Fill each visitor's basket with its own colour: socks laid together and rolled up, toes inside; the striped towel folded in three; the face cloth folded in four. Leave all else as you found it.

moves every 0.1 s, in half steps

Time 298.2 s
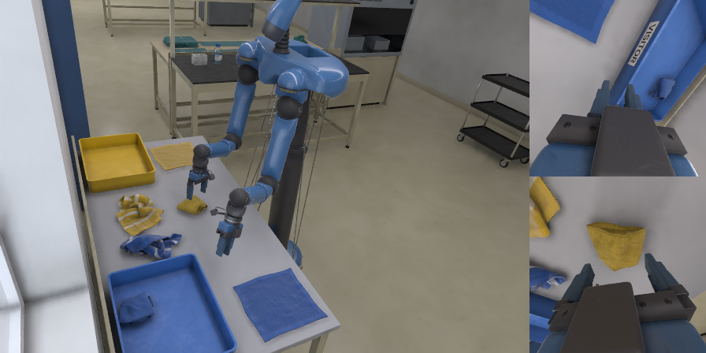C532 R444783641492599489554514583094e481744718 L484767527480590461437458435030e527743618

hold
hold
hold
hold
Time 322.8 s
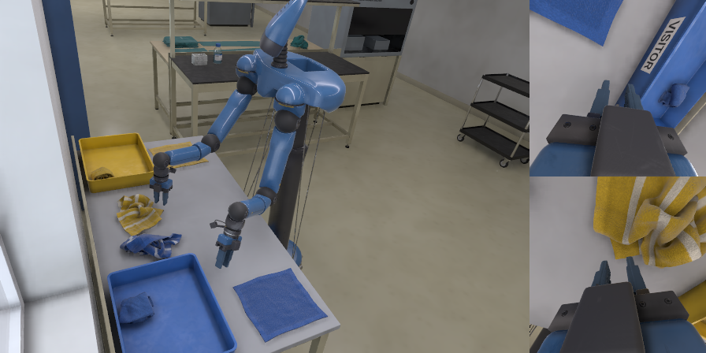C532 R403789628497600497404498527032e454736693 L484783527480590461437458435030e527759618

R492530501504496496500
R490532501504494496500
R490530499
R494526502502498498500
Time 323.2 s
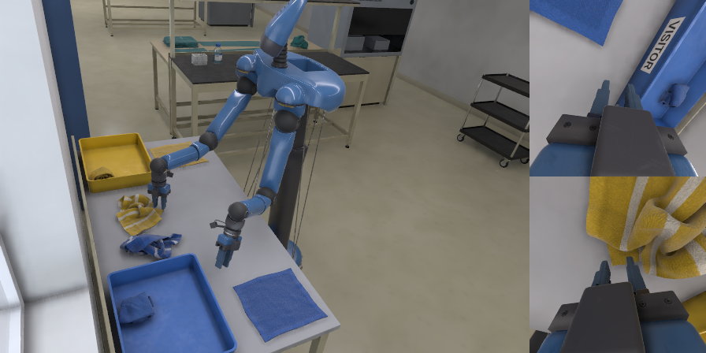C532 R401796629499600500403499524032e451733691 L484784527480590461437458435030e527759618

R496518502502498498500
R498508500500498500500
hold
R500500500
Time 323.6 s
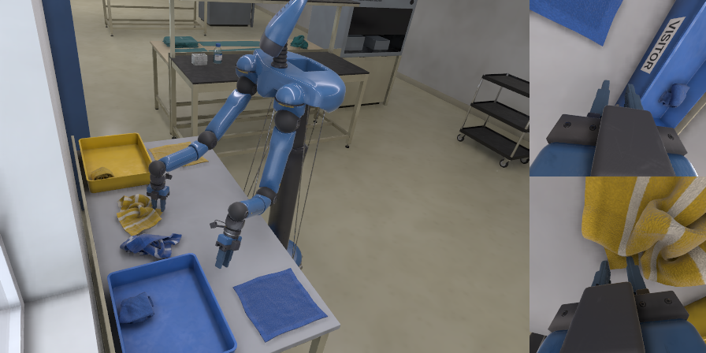C532 R400799629500600500403500522032e450731691 L484784527480590461437458435030e527759618

hold
hold
R500512500
R500524500
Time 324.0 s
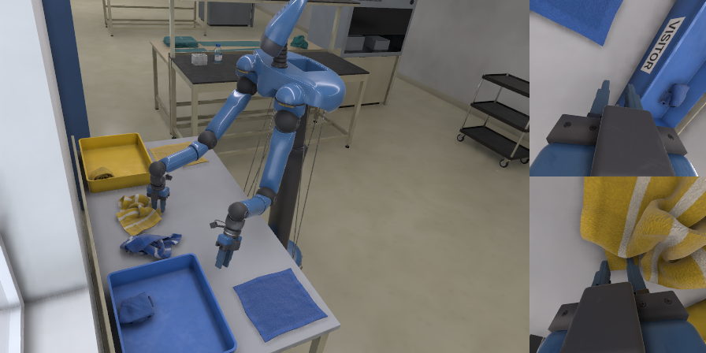C532 R400801629500600500403500522032e450731690 L484784527480590461437458435030e527759618

R500520500
R500510500
R500506500500500500497
hold
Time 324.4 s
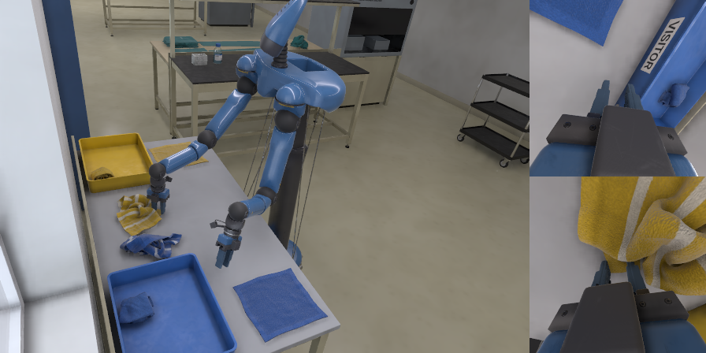C532 R400803628499600500403499522032e450730690 L484783527480590461437457435030e527759618

hold
R500506502500500500492
hold
R502504502
hold
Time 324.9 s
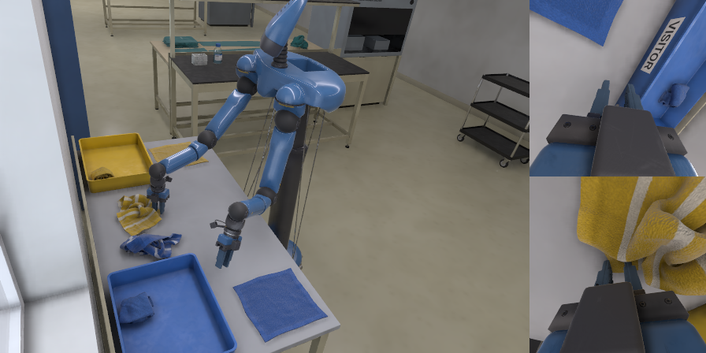C532 R400803628499600500403499522024e450730690 L484783527480590461437458435030e527759618

R500506502500500498495
hold
R498504502500500500495
hold
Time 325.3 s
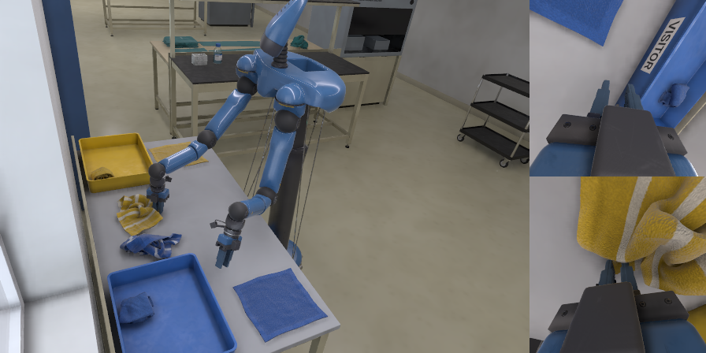C532 R400802628500600500403500522015e449730690 L484783527480590461437458435030e527759618

R498506504502500500495
R496506504
R498506504500500498497
R498504504
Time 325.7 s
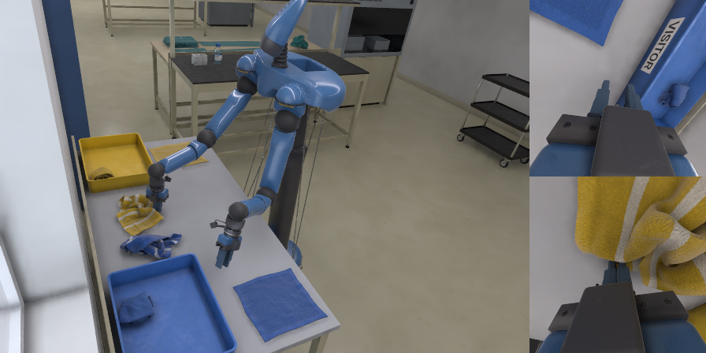C532 R399803629500600500403500522006e449729689 L484783527480590461437457435030e527759618

R498504504
R496506504
hold
R498504502
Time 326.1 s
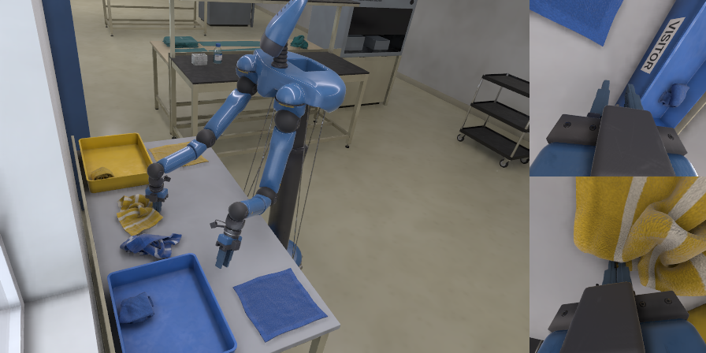C532 R398802629500600500403500522005e448728689 L484783527480590461437457435030e527759618

R498504502
R498506502
hold
hold
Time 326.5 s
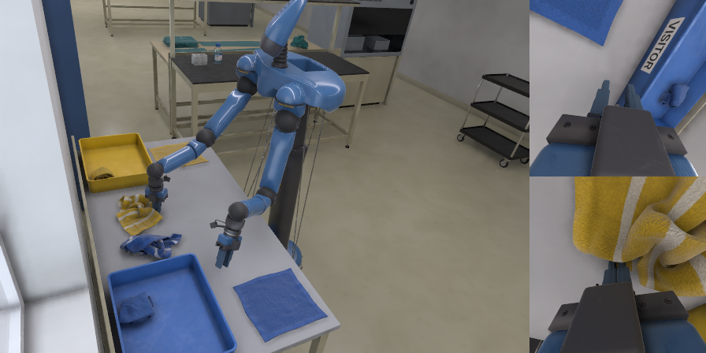C532 R398802629500600500403500522005e448728689 L484783527480590461437457435030e527759618

hold
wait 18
R500500504500500502500
R501492508
R507484513498502502500
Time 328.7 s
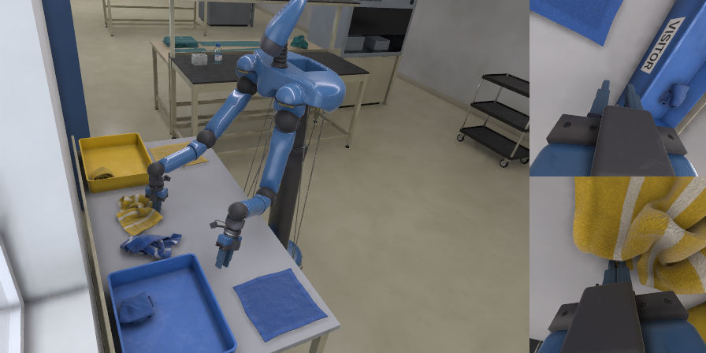C532 R398802629499600500403499522005e449730690 L484784527480590461437458435030e527759618

R511478519498502504500
R514476525498502504500
R518476531496504504500
R521478544496506506500
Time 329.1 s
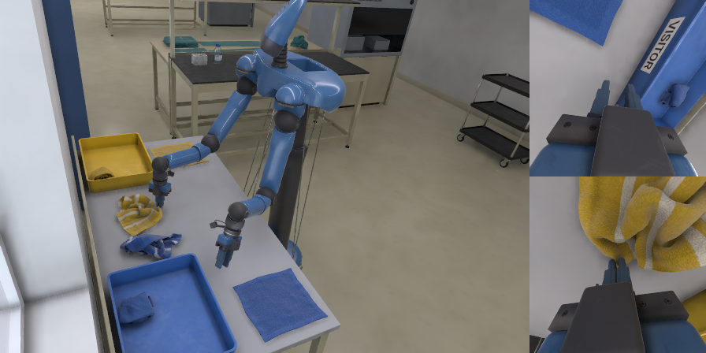C532 R401797635496600497403497525005e454740698 L484783527480590461437458435030e527759618

R526480554496506506500
R532484560496506506500
R534488563496506506500
R534492563496506506500
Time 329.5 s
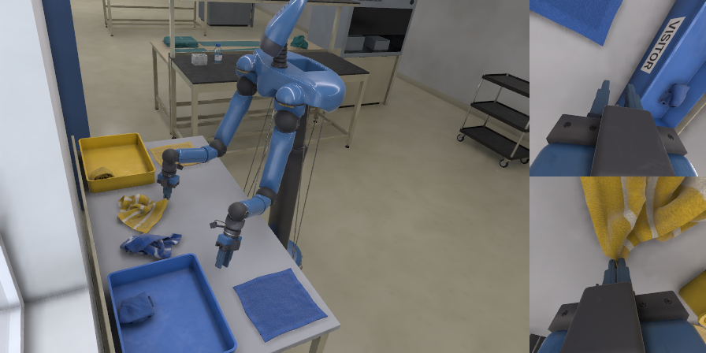C532 R408793647491599493405494529005e464752710 L484783527480590461437458435030e527759618

R534496561496506506500
R534500557498504506500
R532502556498502506500
R532500556496502506500
